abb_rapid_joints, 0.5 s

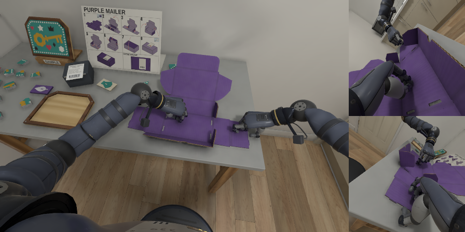R joints 51 50 -69 80 114 -60 -80, 505 -206 3, 0 15 -99, 0 99 15, 30, tips 16 16 107, 16 78 107, 6 44 74, -10 40 66, -22 39 60. L joints 31 30 -41 94 70 -61 -56, 522 70 18, 22 -13 -97, -9 98 -16, 0, tips 14 -41 122, 24 -47 124, 6 -50 125, -10 -41 60, -22 -40 55. Torso joints 700. Base. Camera 119 13 602, 58 11 -81, 19 -98 0
T_ROB_R: MoveAbsJ [50.9,49.9,-69.4,80.3,114.2,-59.9,-79.9], vmax, fine, tool0;
T_ROB_R: g_MoveTo 29.6;
T_ROB_R: Set_thumb [16.2,16.1,106.9];
T_ROB_R: Set_index [16.0,77.6,107.0];
T_ROB_R: Set_middle [6.1,43.8,74.2];
T_ROB_R: Set_ring [-9.9,40.3,66.4];
T_ROB_R: Set_little [-21.7,39.0,59.5];
T_ROB_L: MoveAbsJ [30.9,29.9,-40.9,94.0,70.4,-60.6,-55.9], vmax, fine, tool0;
T_ROB_L: g_MoveTo 0.0;
T_ROB_L: Set_thumb [14.3,-40.7,121.9];
T_ROB_L: Set_index [24.0,-47.3,124.0];
T_ROB_L: Set_middle [6.3,-49.7,125.4];
T_ROB_L: Set_ring [-10.0,-41.1,60.3];
T_ROB_L: Set_little [-21.6,-40.0,54.8];
Set_torso [700.0];
Set_base [0.0,0.0,0.0];

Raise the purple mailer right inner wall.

T_ROB_R: MoveAbsJ [50.8,48.6,-69.6,79.8,113.4,-59.3,-79.1], vmax, fine, tool0;
T_ROB_R: g_MoveTo 29.7;
T_ROB_R: Set_thumb [16.1,15.8,106.7];
T_ROB_R: Set_index [15.8,77.7,107.0];
T_ROB_R: Set_middle [6.1,43.3,73.9];
T_ROB_R: Set_ring [-9.9,40.4,65.8];
T_ROB_R: Set_little [-21.5,39.1,59.6];
T_ROB_L: MoveAbsJ [30.4,29.7,-41.3,92.6,70.2,-60.2,-57.1], vmax, fine, tool0;
T_ROB_L: g_MoveTo 0.5;
T_ROB_L: Set_thumb [15.4,-41.9,122.0];
T_ROB_L: Set_index [25.1,-50.0,125.6];
T_ROB_L: Set_middle [5.8,-48.0,124.7];
T_ROB_L: Set_ring [-10.1,-41.1,60.2];
T_ROB_L: Set_little [-20.7,-40.3,54.2];
Set_torso [699.2];
